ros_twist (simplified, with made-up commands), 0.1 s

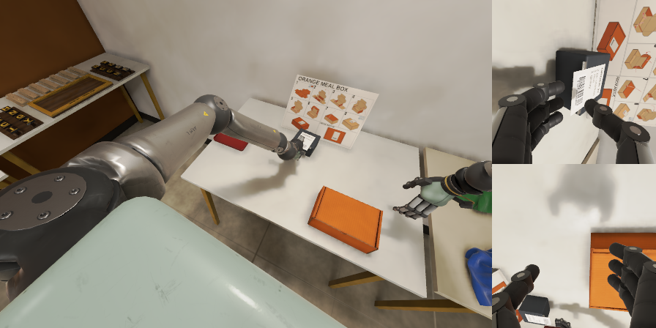R 684 -298 170, 13 20 -97, -99 -5 -14, 90, tips 0 -55 145, 23 53 147, 0 53 147, -23 52 147. L 791 140 97, 79 -5 -62, 62 -4 79, 26, tips 0 23 145, 23 -21 146, 0 -21 147, -23 -21 147. Base. Head 32 53. Camera 121 38 783, 51 32 -80, 52 -85 0

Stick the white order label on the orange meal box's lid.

right_twist: {linear: {x: 0.000, y: 0.000, z: 0.000}, angular: {x: 0.00, y: 0.00, z: 0.00}}
right_gripper: {position: 0.090}
right_thumb: {thumb_x: 0.000, thumb_y: 0.000, thumb_z: 0.000}
right_index: {index_x: 0.000, index_y: 0.000, index_z: 0.000}
right_middle: {middle_x: 0.000, middle_y: 0.000, middle_z: 0.000}
right_ring: {ring_x: 0.000, ring_y: 0.000, ring_z: 0.000}
left_twist: {linear: {x: 0.060, y: -0.005, z: -0.033}, angular: {x: 0.00, y: 0.00, z: 0.00}}
left_gripper: {position: 0.026}
left_thumb: {thumb_x: 0.000, thumb_y: 0.000, thumb_z: 0.000}
left_index: {index_x: 0.000, index_y: 0.000, index_z: 0.000}
left_middle: {middle_x: 0.000, middle_y: 0.000, middle_z: 0.000}
left_ring: {ring_x: 0.000, ring_y: 0.000, ring_z: 0.000}
cmd_vel: {linear: {x: 0.000, y: 0.000}, angular: {z: 0.00}}
head: {pan: 0.00, tilt: 0.00}
